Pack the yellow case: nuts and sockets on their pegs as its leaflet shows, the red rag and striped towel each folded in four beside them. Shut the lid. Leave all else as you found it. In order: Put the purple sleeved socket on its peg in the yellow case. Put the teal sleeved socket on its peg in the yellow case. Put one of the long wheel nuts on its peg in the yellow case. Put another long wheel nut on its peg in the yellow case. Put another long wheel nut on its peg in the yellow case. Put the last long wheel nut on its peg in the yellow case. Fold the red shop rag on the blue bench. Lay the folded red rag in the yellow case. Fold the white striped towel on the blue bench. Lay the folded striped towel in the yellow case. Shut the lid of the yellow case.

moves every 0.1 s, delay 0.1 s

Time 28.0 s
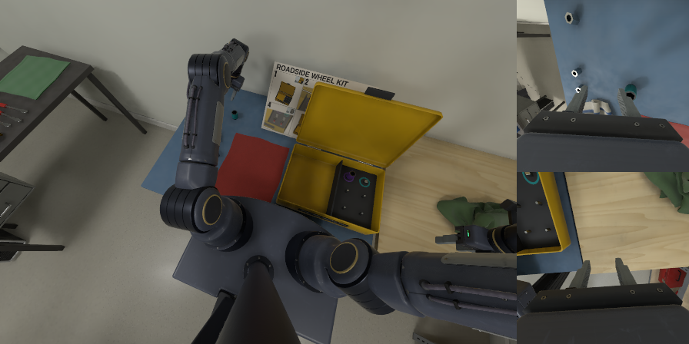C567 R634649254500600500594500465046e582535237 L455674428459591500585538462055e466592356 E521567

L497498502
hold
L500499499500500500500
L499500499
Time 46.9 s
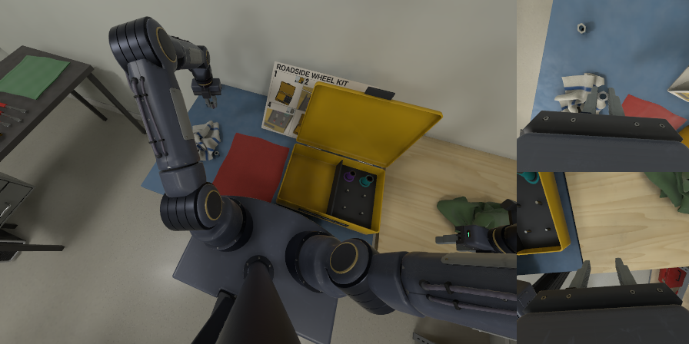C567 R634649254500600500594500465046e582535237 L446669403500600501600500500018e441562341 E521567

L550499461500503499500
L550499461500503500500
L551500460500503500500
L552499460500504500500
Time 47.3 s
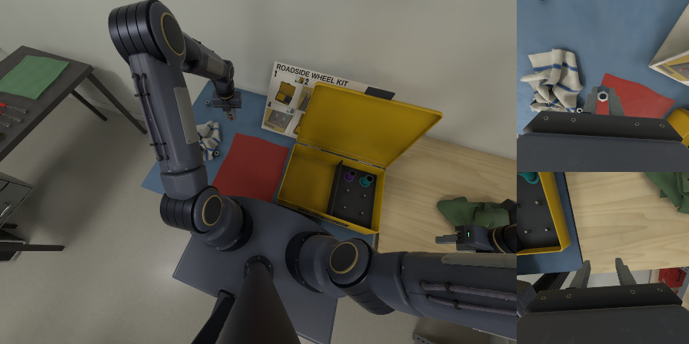C567 R634649254500600500594500465046e582535237 L471669384500600500600500494018e453552334 E521567

L550499460499504500500
L550499461499503500500
L551500460500503499500
L551500460500504499500
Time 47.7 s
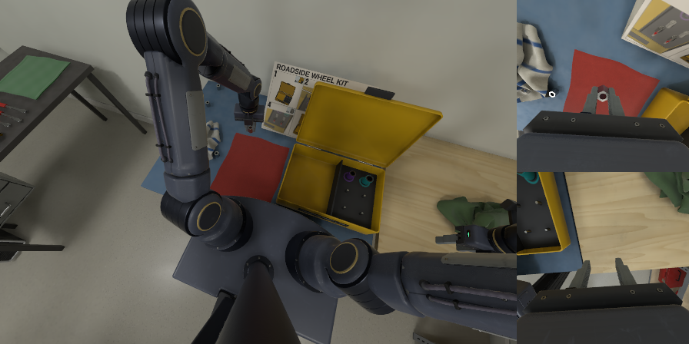C567 R634649254500600500594500465046e582535237 L493669367500600500599500489018e465548329 E521567

L549499461500504500500
L550499461499503500500
L551499460499503499500
L550500462500504499500
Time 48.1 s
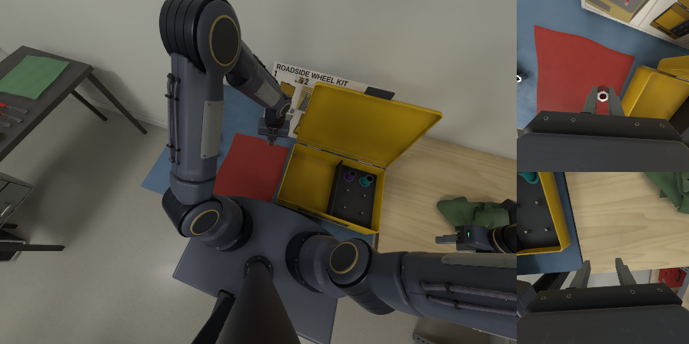C567 R634649254500600500594500465046e582535237 L515669350500600500599500484018e479547322 E521567

L551500463500504500500
L553500463500503500500
L552500465500503499500
L553501466500504499500e533511486
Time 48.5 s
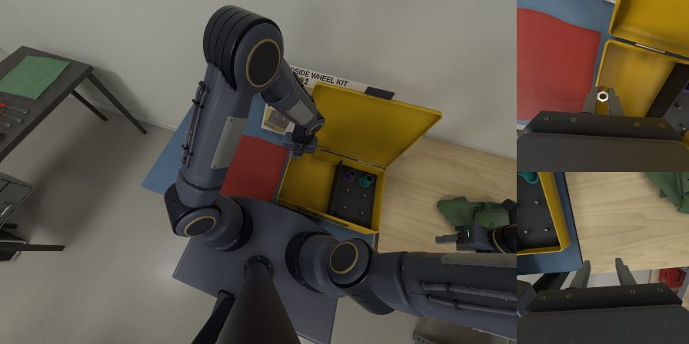C567 R634649254500600500594500465046e582535237 L534669336499600500598501479018e491548316 E521567

L555501468500504500500
L556502470500504500500
L556502471500504499500
L555502473500503499500
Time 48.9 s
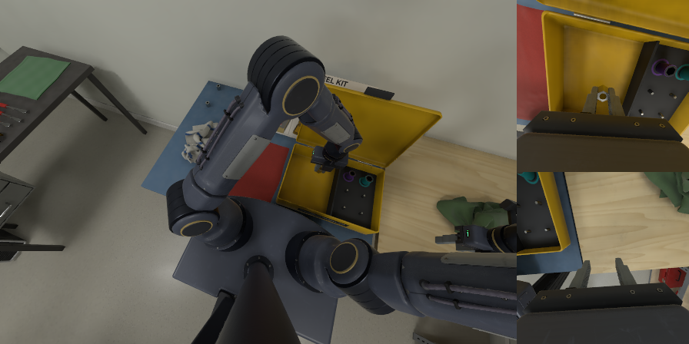C567 R634650254500600500594500465046e582535238 L558671322499600500597501474018e506555309 E521567

L556502474500503499500
L558503475500504499500
L556503476500504499500
L555503476500503499500
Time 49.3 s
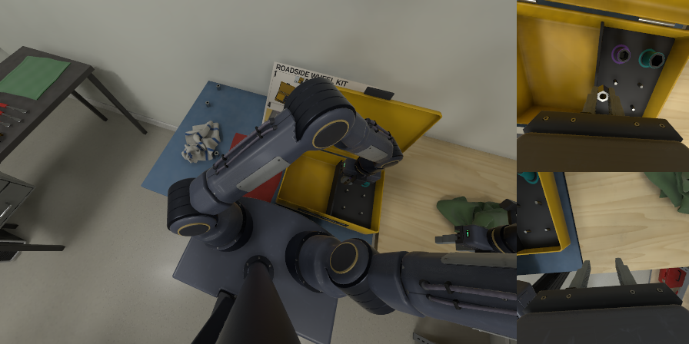C567 R634650254500600500594500465046e581535238 L583672311500600500595501469018e520566302 E521567

L545502481500502499500
L532501487500502499500
L516499493
hold
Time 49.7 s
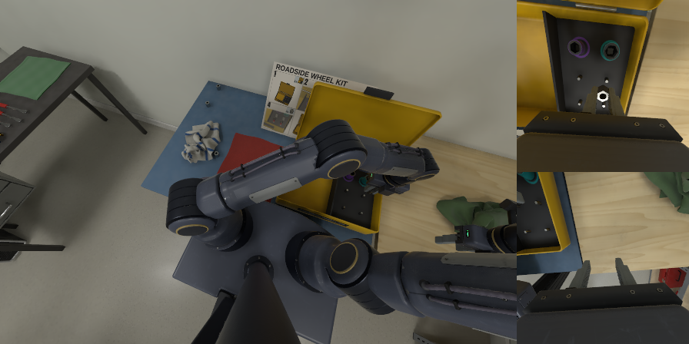C567 R634650254500600500594500465046e581535238 L603673302500600500594500465018e532584295 E521567

hold
hold
hold
hold
hold
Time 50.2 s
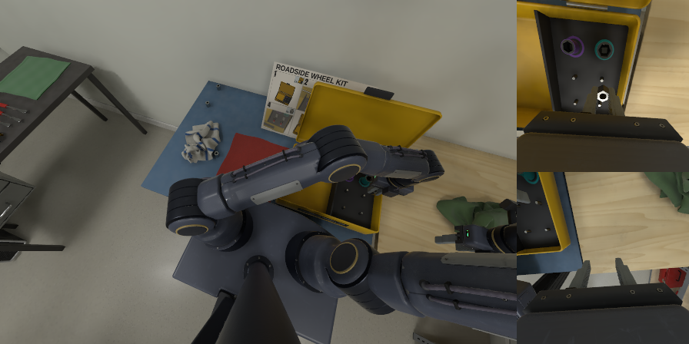C567 R634650254500600500594500465046e581535238 L604673302500600500594500465018e532584295 E521567

L498499500
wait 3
L498512501
L497524501
L497527501
